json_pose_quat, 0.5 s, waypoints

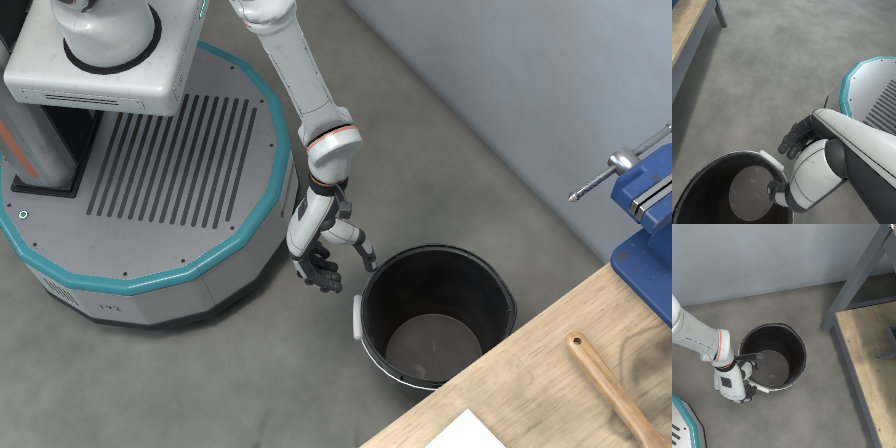R 501 -270 374, 53 -15 -83, -82 -35 -46, 53, tips 21 30 176, 30 104 178, 6 105 178, -18 107 173, -39 110 155. Camera 702 -954 1862, -14 46 -88, 98 16 -8
{"arm": {"position": [0.501, -0.270, 0.374], "rotation": [0.100, -0.774, 0.563, -0.271], "gripper": 0.053, "thumb": [0.021, 0.030, 0.176], "index": [0.030, 0.104, 0.178], "middle": [0.006, 0.105, 0.178], "ring": [-0.018, 0.107, 0.173], "little": [-0.039, 0.110, 0.155]}}

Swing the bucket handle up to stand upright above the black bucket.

{"arm": {"position": [0.486, -0.288, 0.352], "rotation": [0.089, -0.748, 0.605, -0.258], "gripper": 0.057, "thumb": [0.022, 0.027, 0.177], "index": [0.030, 0.106, 0.178], "middle": [0.006, 0.106, 0.178], "ring": [-0.018, 0.106, 0.173], "little": [-0.039, 0.109, 0.155]}}
